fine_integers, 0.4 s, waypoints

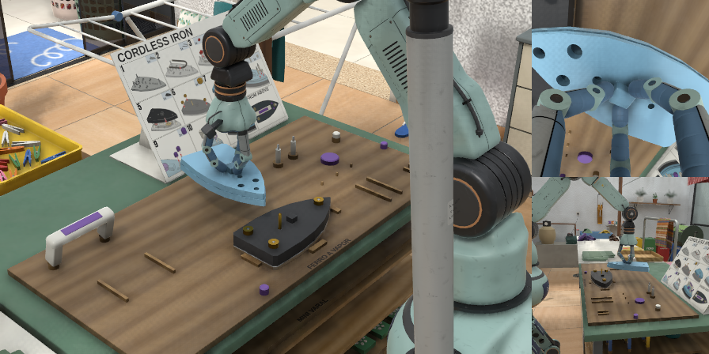R 498 -15 125, 0 0 -100, 97 -23 0, 18, tips 0 -16 146, 16 9 146, -14 8 146. Base. Camera -476 990 912, 57 -65 -50, -75 -66 0
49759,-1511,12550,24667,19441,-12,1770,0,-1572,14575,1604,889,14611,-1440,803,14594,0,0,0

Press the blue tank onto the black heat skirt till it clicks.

44676,-2256,13215,17903,25793,-83,274,0,-180,13877,-397,-265,13418,440,-193,13500,3,2,0
